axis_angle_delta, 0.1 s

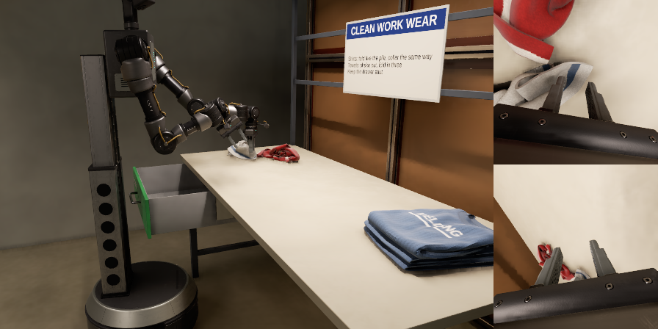R 515 -75 986, 53 19 -82, -83 -10 -56, 44. L 626 241 880, 2 0 -100, -38 -93 -1, 34. Base. Camera 261 -1898 1340, 15 96 -24, 99 -16 -1

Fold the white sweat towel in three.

right position: 0.0 0.0 -0.1
left position: 0.0 0.0 -0.6; rotation: 0.62 -0.55 -0.56 0.1
base: 0.0 0.0 0.0
